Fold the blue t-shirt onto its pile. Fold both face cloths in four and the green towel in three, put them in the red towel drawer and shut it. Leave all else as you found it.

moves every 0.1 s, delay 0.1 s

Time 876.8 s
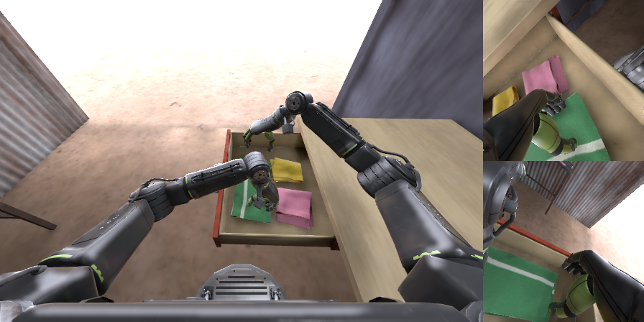C549 R518611366500600500404500528071t515504624i521590625m504590625r487590621l473592608e585579303 L515643319463593501407463502064t515491624i521411625m504413625r488414622l473413609e441598299 E500549

L499493500i500501501m500501500
Li500504500m500503500
L499498499i500505500
hold
hold
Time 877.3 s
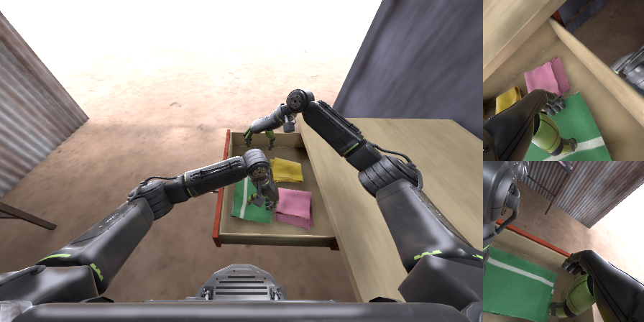C549 R518610366500600500404500528071t515504624i521590625m504590625r487590621l473592608e585578303 L515642319462593501407462502061t515491624i521415625m504415625r488415622l473413609e441598300 E500549

hold
R501497499500501500500 L498494500500500499500t500491500i500509500m500510500r500509500l500510500
R503494498500502500500 L496489500500500498500t500488500i500511500m500512500r500512500l500512500
R504491497500504500500 L494483500500499496500t500489500i500511500m500511500r500511500l500510500
R506490497500506500500 L492479501500499495500t500496499i500502499m500501499
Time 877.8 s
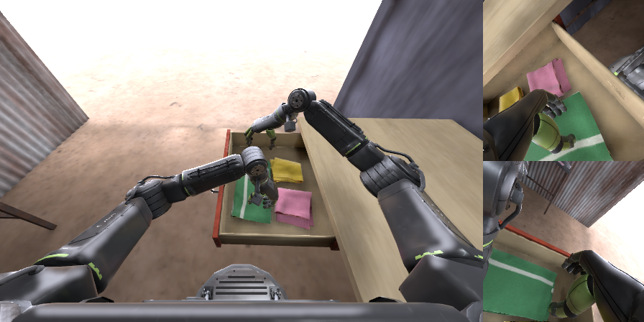C549 R520609365500600500405500531071t515504624i521590625m504590625r487590621l473592608e586578303 L513638319465594500406465501039t515481625i521426626m504426625r488426622l473425609e438597300 E500549

R509488496500507500500 L489474502500500494500t501486497i500508498m500504499
R511487495500508500500 L486472503500500492500t500498500i500503500m500502500
R514486494500510500500 L481473504500500491500t501491498i500507499m500505499
R516486494499512500500 L477475505500500491500t500501500i500499500m500500501
R517487493499513500500 L476477506500500490500t499505501i500497501
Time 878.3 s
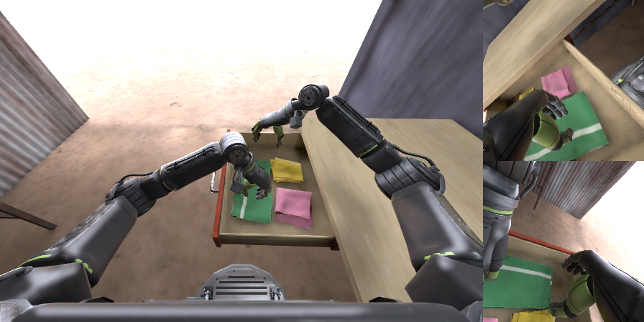C549 R528601363499600500413500549071t515504624i521590625m504590625r487590621l473592608e594576299 L504623322482598501402482501026t516472623i521432624m504429625r488428622l473426609e426595299 E500549

R517487493500513500500 L475478507499500490500t499507502i500496501
R518487492500512499500e518492490 L474478507499500490500
R518487492500512499500 L474479507500500490500
R518487492500513500500 L472483508500500490500
R518489492500513500500 L471489509499500489500
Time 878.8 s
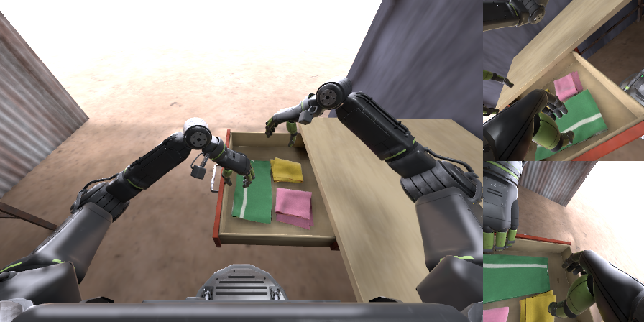C549 R538595359500600500428500569071t515504624i521590625m504590625r487590621l473592608e604573294 L491612326502600500400502502034t515478625i521429625m504429626r488428622l473426609e410594293 E500549

R519491492500512500500 L470495511499500488500
R520491492500512500500 L468499513500499488500
R520491492500513500500 L468500513500499488500
R519491491499513500500 L468501512500500488500
R520492491499513500500 L468502512500500488500
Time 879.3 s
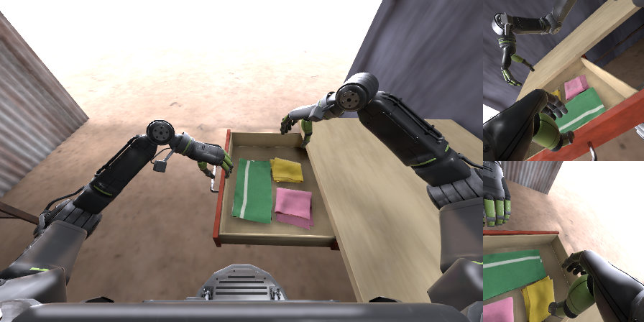C549 R548591355500600500445500583071t515504624i521590625m504590625r487590621l473592608e612571287 L476612332523597500403523501034t515478625i521429625m504429626r488428622l473426609e398596282 E500549

R520492492500513500500 L468503513499500488500
R519492492500513500500 L470504513499500488500
R518492491500513500500 L473506512500500487500
R517493491500511499500 L477511511500500487500
R516494491500509499500 L482516510500500486500
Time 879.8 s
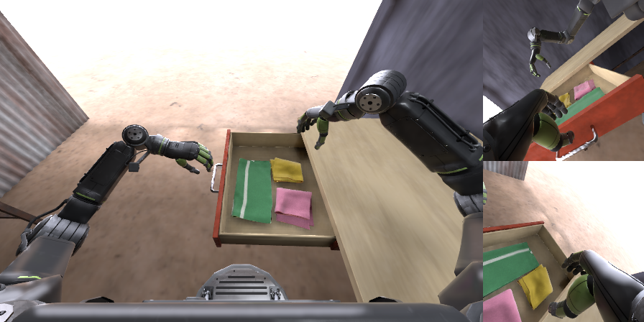C549 R558587351500600500466500594071t515504624i521590625m504590625r487590621l473592608e618568281 L462615339546589499411546501034t515478625i521429625m504429626r488428622l473426609e396600275 E500549

R516495492500509500500 L486519510499500485500
R515496492500509500500 L489521510499500486500
R513496493499508500500 L492519509500500488500
R511496494499506500500 L493516507500500490500
R507496495500504500500 L494511505500500492500
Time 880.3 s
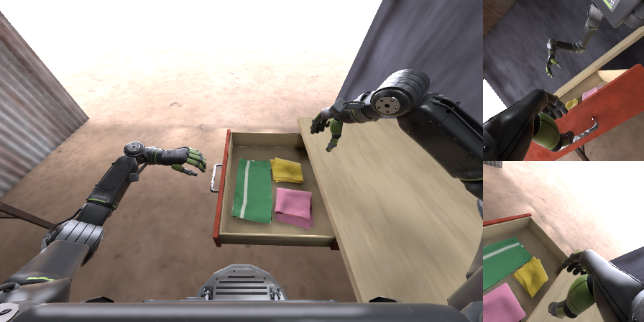C549 R566585348500600500481500598071t515504624i521590625m504590625r487590621l473592608e622566275 L457624345567574499426567501034t515478625i521429625m504429626r488428622l473426609e402605276 E500549

R505497495500503500500 L496508503500500495500
R503498497500502500500 L498504501500500498500
hold
L500499499500500500500
hold
R499500499t500506500i500494500m500495500r500494500l500495501
R497502500500501499500
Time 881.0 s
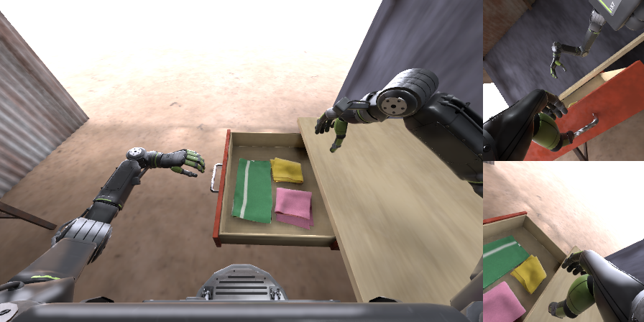C549 R567585347500600500484500599069t515505624i521588625m504589625r487588621l473590609e623566274 L456626346571571498429571501034t515478625i521429625m504429626r488428622l473426609e405606277 E500549

R495504501500501498500t500506500i500494500m500495500r500494500l500494500
R492507503501501496500t500505500i500494500m500495500r500495500l500495500
R489510504501502495500t500505500i500495500m500495500r500495500l500495500
R486513505500503494500t500504500i500495500m500495500r500495500l500495500
R485515505500503493500t500504500i500495500m500495500r500495500l500495500
